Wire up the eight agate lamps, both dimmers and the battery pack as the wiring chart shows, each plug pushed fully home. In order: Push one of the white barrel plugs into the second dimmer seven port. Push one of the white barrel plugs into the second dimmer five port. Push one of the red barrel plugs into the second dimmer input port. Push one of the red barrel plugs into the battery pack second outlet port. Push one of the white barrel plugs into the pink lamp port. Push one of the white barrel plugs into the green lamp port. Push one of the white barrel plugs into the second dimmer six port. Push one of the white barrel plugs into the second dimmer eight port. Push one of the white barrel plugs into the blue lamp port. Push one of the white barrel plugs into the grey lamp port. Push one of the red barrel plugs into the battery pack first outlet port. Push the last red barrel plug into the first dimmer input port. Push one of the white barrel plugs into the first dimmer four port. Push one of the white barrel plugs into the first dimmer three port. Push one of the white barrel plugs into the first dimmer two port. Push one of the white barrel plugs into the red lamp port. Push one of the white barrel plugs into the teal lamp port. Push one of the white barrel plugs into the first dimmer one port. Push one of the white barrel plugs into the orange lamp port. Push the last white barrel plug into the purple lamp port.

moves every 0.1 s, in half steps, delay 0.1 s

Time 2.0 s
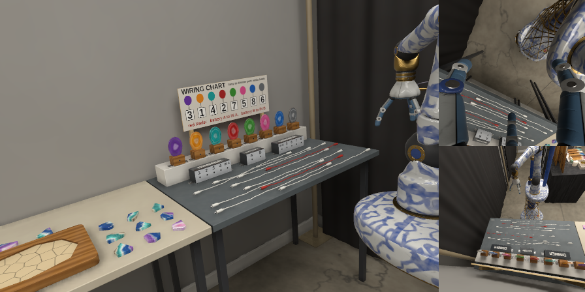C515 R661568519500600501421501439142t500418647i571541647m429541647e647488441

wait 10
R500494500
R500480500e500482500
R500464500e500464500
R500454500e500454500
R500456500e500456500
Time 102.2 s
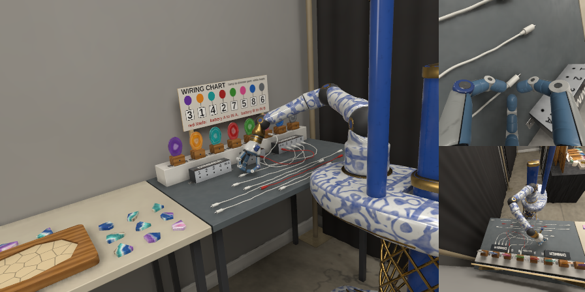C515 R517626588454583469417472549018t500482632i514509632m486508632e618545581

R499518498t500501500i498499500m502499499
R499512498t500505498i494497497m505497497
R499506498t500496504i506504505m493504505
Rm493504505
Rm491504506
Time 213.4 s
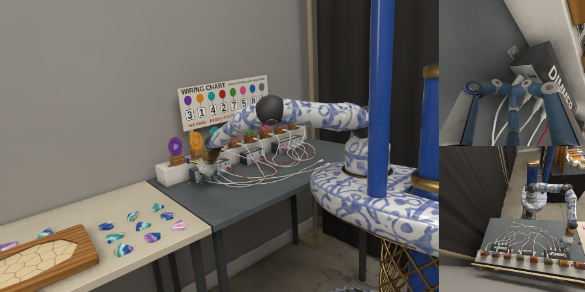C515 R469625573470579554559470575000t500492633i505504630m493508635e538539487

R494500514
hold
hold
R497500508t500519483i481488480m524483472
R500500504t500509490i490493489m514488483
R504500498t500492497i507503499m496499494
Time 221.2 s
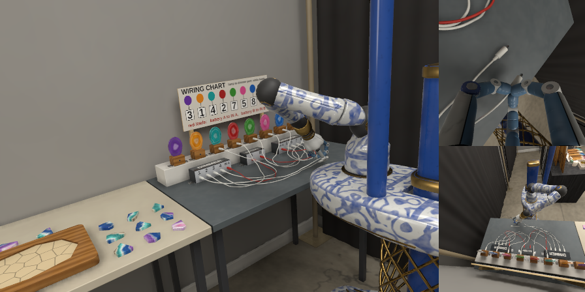C515 R611619590550583525576472441001t500491633i506503630m493507633e543528514

R431430496504470498500t500511492i490494492m514490488
R406438494504464500500i489494491m515489487
R386448493505460497500t500512491m515489486
R379456494505460497500t500513491i488493490m516488485
R377460493505460497500t500513490i487493489
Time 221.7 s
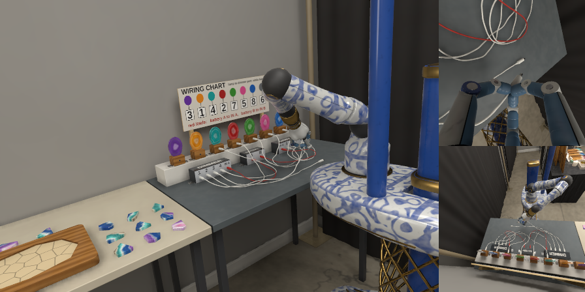C515 R588602589541581543590473466001t500491633i505503630m493507633e545520491

R377462493506460499500t500514490m517488484
R377464493506460499500i486492488m518487483
R377468493504460500500t500515489i485492487m518487482
R375474494504460500500t500515488i485491486m519486481
R375478494506458499500t500516488i484491486m520486480
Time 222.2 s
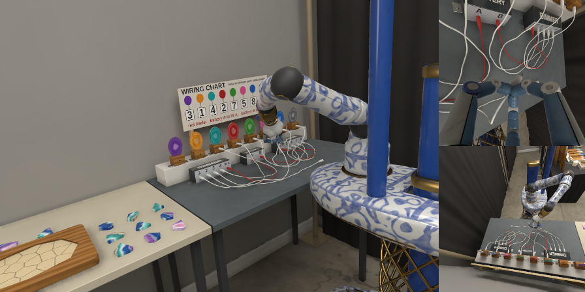C515 R555593587523578558596473498000t500491633i505503630m493507634e550519474

R373484495506458499500t500516487i483490485m520485479
R373488495504460500500
R373494495504460500500t500517486i482489483m522484477e497504504
R373498495504458500500e494506510
R373504495504458500500t500518484i481489481m523484475e491504518
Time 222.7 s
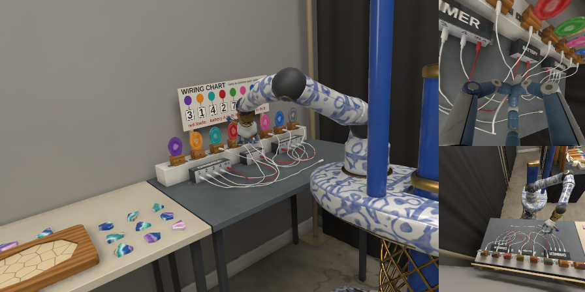C515 R521590585501575566590470531000t500491633i505503631m493507634e550520471

R373508495504458500500e489502528
R371510496504458500500t500520483i480488479m524483473e487504533
R375512498504460500500e484506541
R388524512505460502500
R404538526505462502500
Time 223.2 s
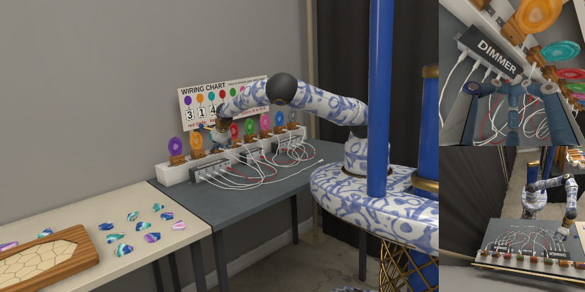C515 R487592584479572566573467560000t500492634i505503631m493507634e546523478

R434548538503470501500
R463550542503478501500
R484540536501486502500
R494526525501492502500
R497512512
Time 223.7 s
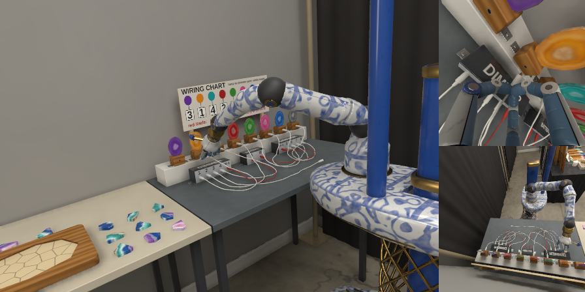C515 R474603593466570562559465572000t500492633i505503631m493507634e542526494

R501506506t500518486i482489483m522484477
Rt500515488i485491486m519486481
hold
hold
hold
R499500507
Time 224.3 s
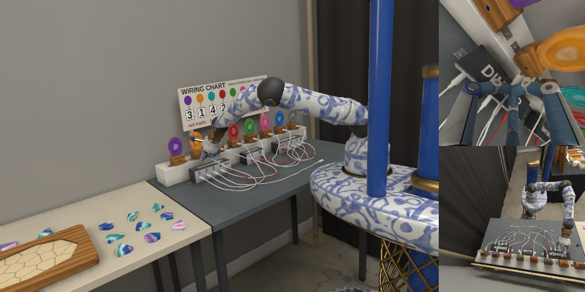C515 R474604594465570562559465573000t500492634i505503631m493507635e542526497

R495500513
R493500517
R492498515
R493498512
R492500511
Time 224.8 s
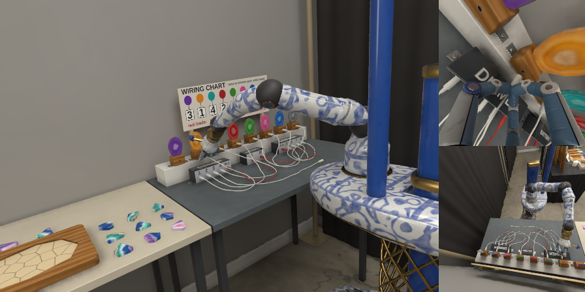C515 R472604597465570562559465573000t500492634i505503631m493507635e541528499

R494500510
R495500509t500516487i484490485m520485479
R497500508t500518485i482489482m522484476
Rt500519483i480488479m524483473
Rt500520482i479488478m525483471
